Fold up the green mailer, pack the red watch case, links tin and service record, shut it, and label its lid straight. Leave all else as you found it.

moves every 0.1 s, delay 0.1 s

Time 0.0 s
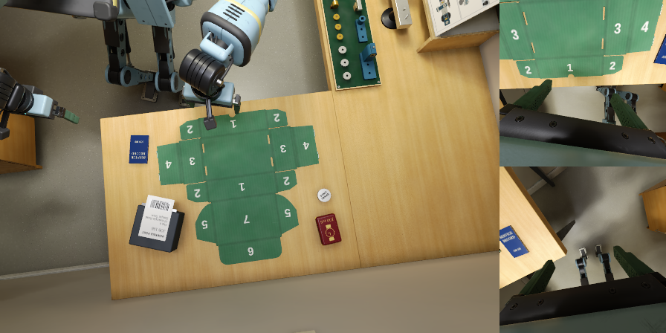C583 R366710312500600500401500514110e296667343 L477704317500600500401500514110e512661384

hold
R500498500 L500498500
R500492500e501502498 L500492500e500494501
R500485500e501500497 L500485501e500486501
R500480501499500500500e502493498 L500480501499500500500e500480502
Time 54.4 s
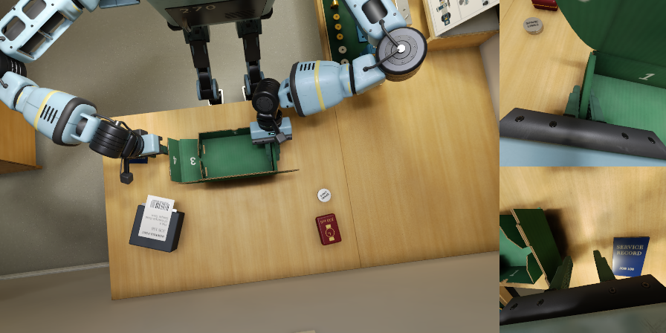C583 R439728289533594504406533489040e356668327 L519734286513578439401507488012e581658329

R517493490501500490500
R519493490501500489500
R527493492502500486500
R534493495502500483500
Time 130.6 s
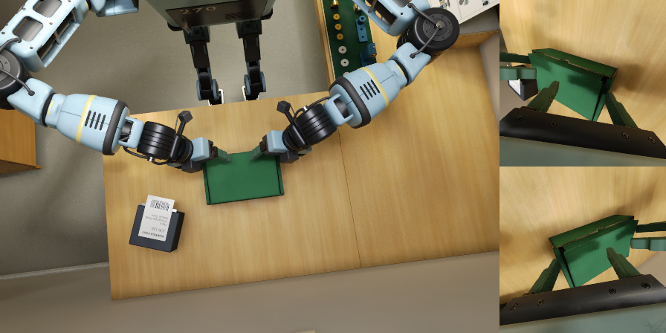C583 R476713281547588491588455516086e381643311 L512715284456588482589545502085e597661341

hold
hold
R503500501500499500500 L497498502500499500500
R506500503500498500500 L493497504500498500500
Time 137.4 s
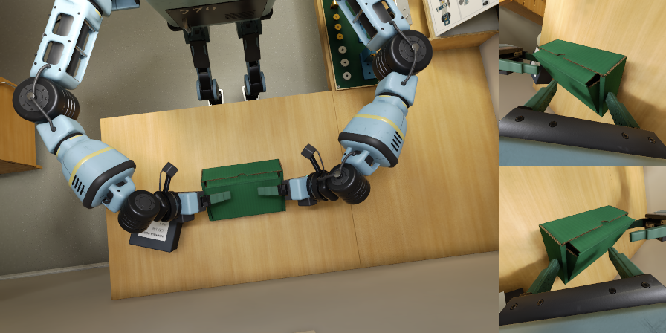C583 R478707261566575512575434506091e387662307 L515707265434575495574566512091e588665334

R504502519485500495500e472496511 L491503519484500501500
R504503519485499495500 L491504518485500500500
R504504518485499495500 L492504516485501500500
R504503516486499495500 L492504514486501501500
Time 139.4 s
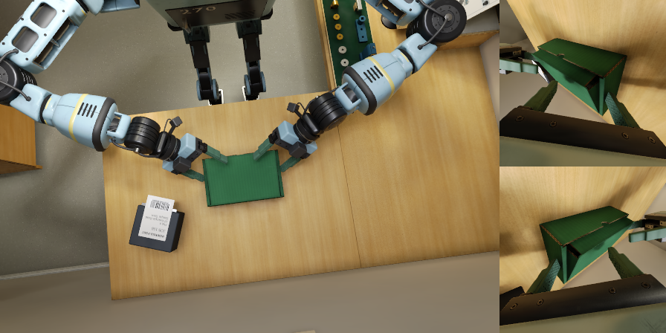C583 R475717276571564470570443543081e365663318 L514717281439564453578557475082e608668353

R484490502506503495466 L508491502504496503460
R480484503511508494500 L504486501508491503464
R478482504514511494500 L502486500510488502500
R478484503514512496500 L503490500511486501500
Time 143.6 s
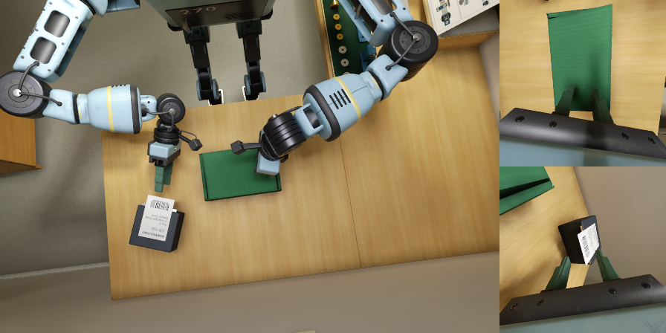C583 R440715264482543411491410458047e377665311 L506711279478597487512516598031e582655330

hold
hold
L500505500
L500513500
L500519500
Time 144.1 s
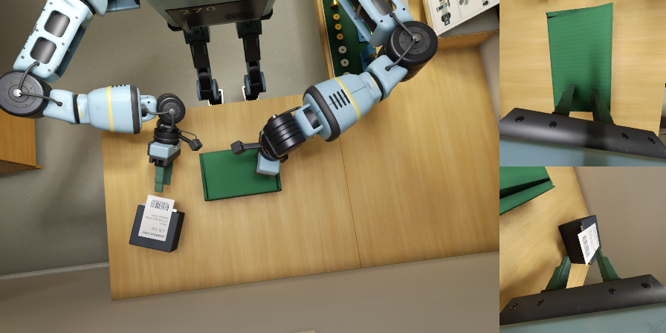C583 R440715264482543411491410458047e377665311 L506715280478597487512516598031e582656330

R500500499 L500518499
L500516499
L500514499
L500509499
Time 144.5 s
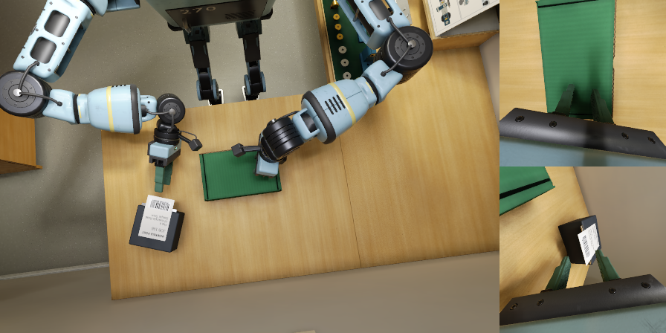C583 R440715264482543411491410458047e377665311 L506720280478597487512516598032e582660330

L500505499
L500506499
L500507499
L500508499
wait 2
R500500499
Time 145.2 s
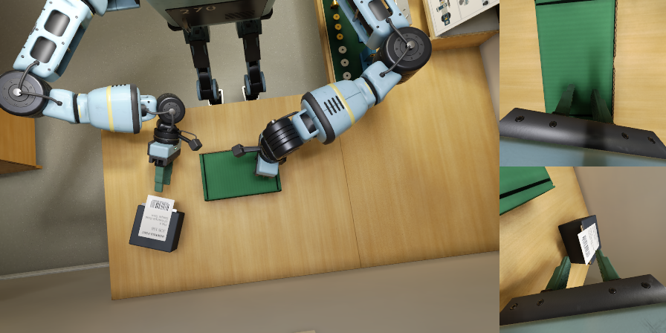C583 R440715264482543411491410458047e377665311 L506720280478597487512516598031e582660330

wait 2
R497502485 L500496499
R494504471 L501483500
R494503470 L509472501
R496501478 L517472502
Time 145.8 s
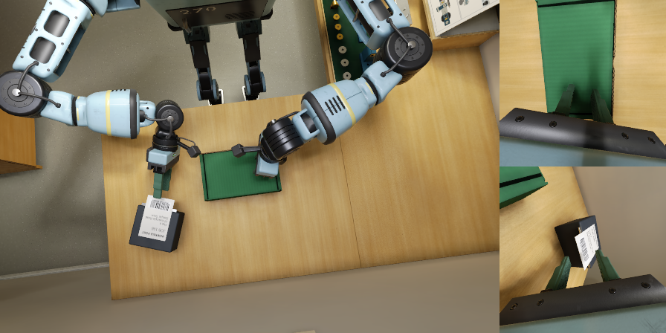C583 R439716256482543411491410458047e376665311 L506716279478597487512516598031e583657330

R498500488 L514483502
L505494501
hold
hold
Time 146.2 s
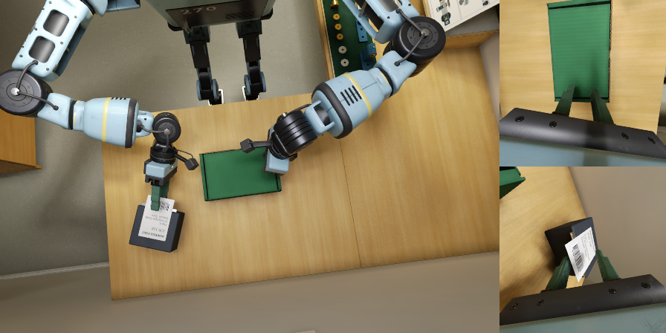C583 R438716251482543411491410458047e376665312 L511710280478597487512516598031e586655332

R500500501500499500460
R500500501500499500460
R500500500500500500460
R500500499500500500471
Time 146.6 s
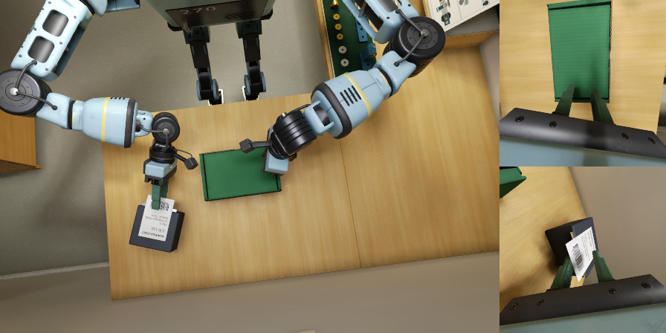C583 R438716252483543411491410458015e376665312 L511710280478597487512516598031e586655332

hold
R500500500
hold
R500501500500501500500
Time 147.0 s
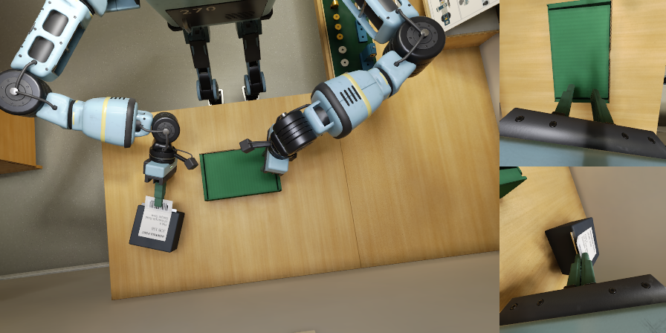C583 R438716252483543411492410458000e376665312 L511710280478597487512516598031e586655332

R500500500e502497499
R499497500e501495500
R500490501 L502500500500501501500
R501475503500499500500 L514498499502503503500
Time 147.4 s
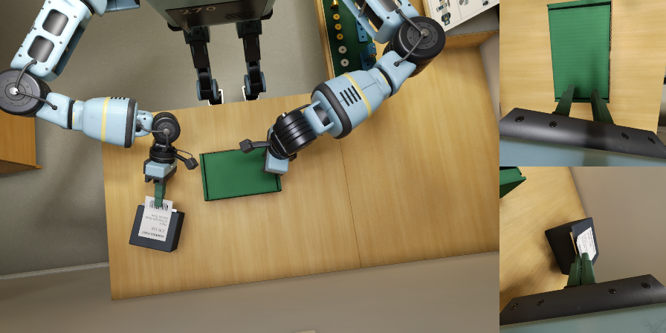C583 R438715251483543411492410458000e376663312 L511710280477596487512516598031e586655333

R502461505500497500500 L526494497503505506500
R504465505500491500500 L533492497504506507500
R507479505500485500500e480485513 L531494498504506507500
R510487505500483500500 L518497498
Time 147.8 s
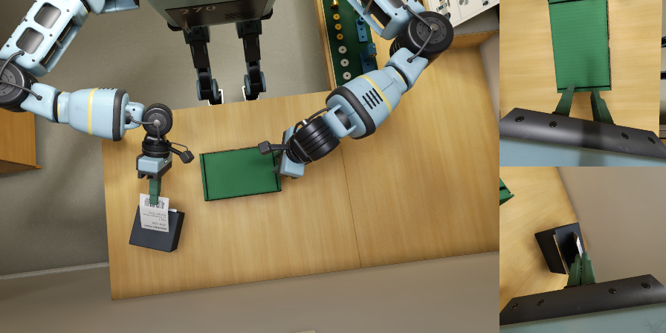C583 R439702253491543410496410457000e369656316 L522707279468595494518513598031e594658338

R513491506500482500500 L505499499
R515495507499481500500 L500500500500500500500
R516498507499481500500
R516500507500482500500
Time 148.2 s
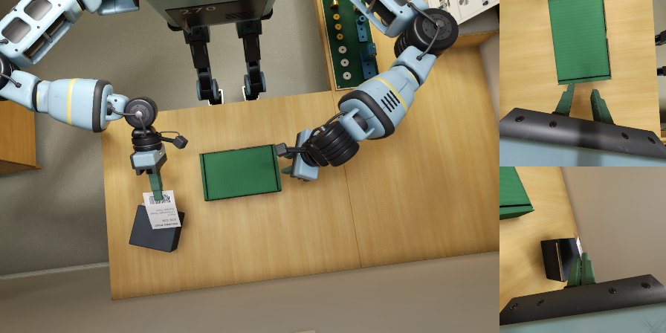C583 R446698256519542411509409459000e362655321 L525707279466594495520512597031e595658339

R516501507500482500500
R516502507500481499500e491498509
R516502507500481499500
R516501506500482500500
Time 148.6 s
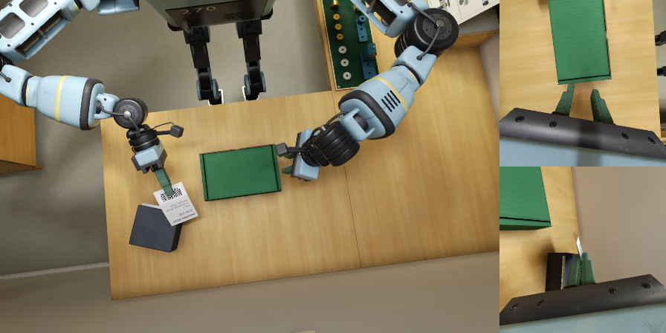C583 R452699259540542419518409462000e358654325 L525707279466594495520512597031e595658339

R516502506500482500500 L500500500
R516501506500481500500
R516501507500481500500
R516501507500482500500
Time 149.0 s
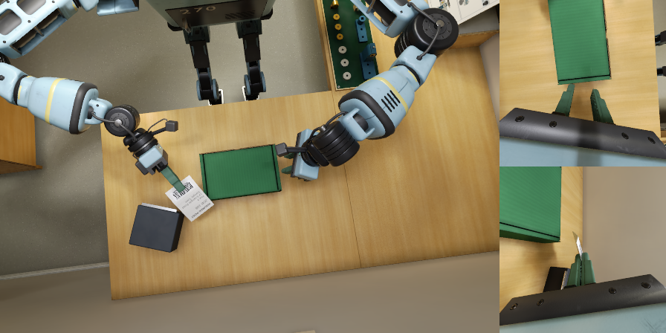C583 R459699262561542433528409468000e357653326 L525707279466594495520512597031e595658339

R516502507500482500500
R517501507500482500500
R517501507500481500500
R517501507500481500500
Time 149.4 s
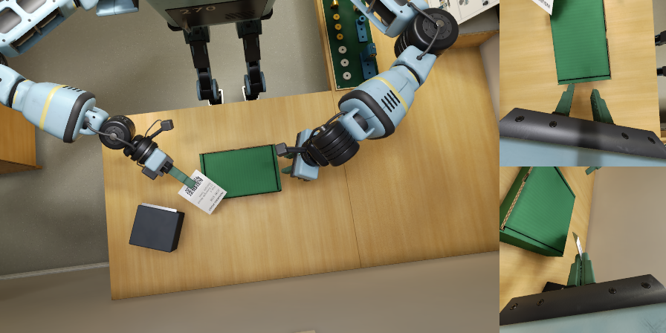C583 R467700265579542455536409479000e360648324 L525707279466594495520512597031e595658339

R516501507500482500500
R516501507500482500500
R516501507500482500500
R516501507500482500500
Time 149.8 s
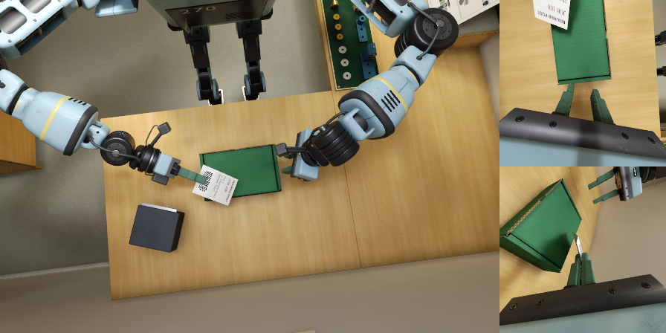C583 R473700268587542475540409488000e368642319 L525707279466594495520512597031e595658339

R516502507500482500500
R516502507500481500500
R517502507500482500500e524504486
R523502509500485500500e521510487
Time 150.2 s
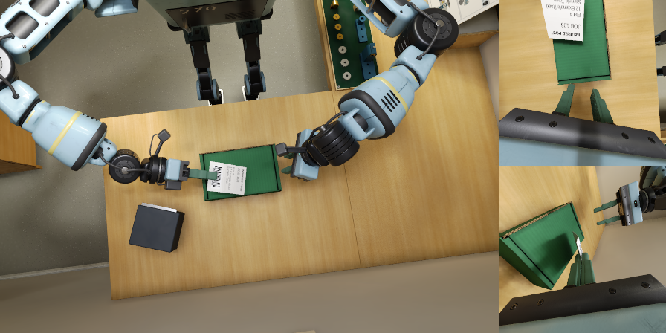C583 R480701271591542499542409500000e379641313 L525707279466594495520512597031e595658339

R527502511500489500500e522508488
R519501508500494500500
hold
hold
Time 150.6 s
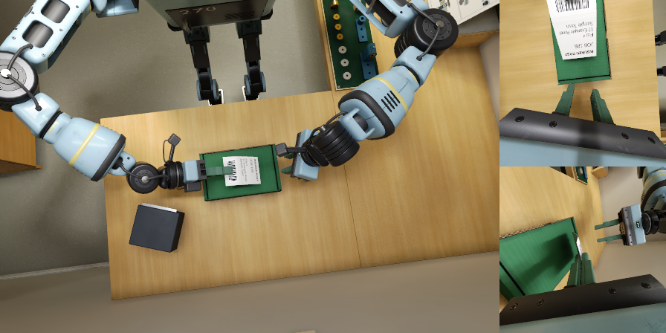C583 R489702274590542512542409506000e385643310 L525707279466594495520512597031e595658339

hold
R500500500
R500501500 L497501499
R498508501500499500500 L481504497
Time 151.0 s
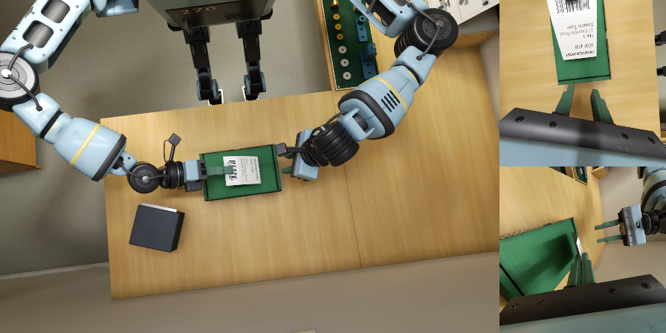C583 R489702274590542512542409505000e385643310 L525707279466594495520512597031e594658339

R496516502 L464508495
R493521501 L457513495e473501480
R491522499 L461515495
R490523499 L473515496500500500500
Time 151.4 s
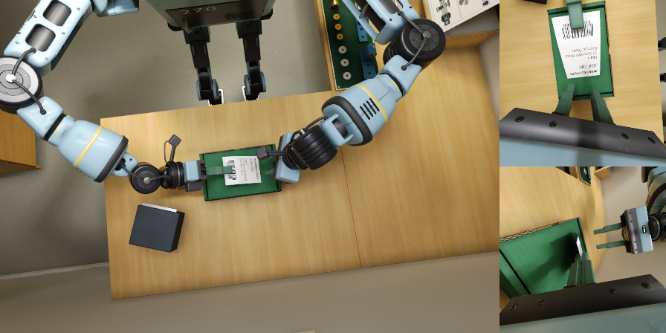C583 R486710274590542513541409506000e383649309 L508711276466594495520512597031e584659331

R492522499 L484515498
R495513499 L492511499
R498504500501500500500 L496510500
R500500500 L499510500
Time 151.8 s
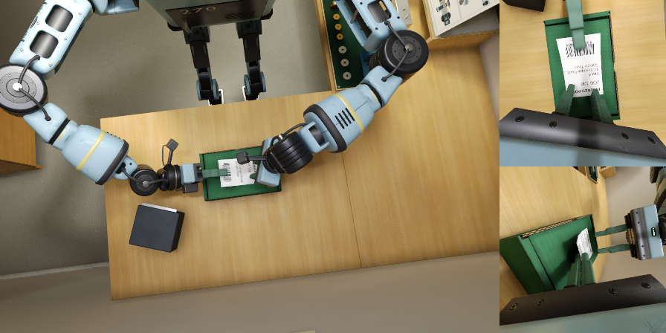C583 R484716274590542513541409506000e382653309 L503716276466594495520512597031e580662329

L500511500
L500508500
L500506500
hold
